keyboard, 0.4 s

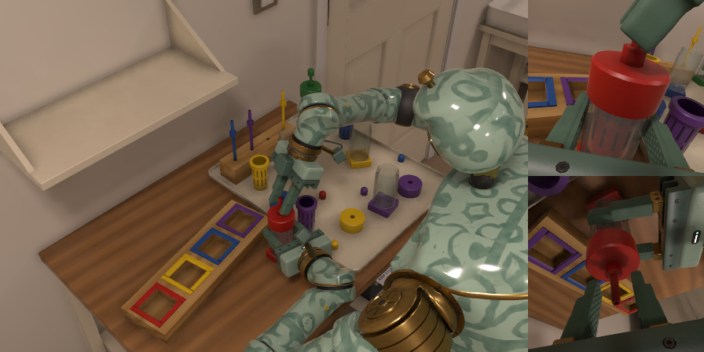R 3 849 884, -37 90 -22, 50 0 -87, 32. L 1 933 890, -49 13 86, 87 0 50, 54. Base. Camera 1017, -2 66 75, 100 4 0

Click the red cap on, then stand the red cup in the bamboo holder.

R> d2 r21 w3 i1 L> x10
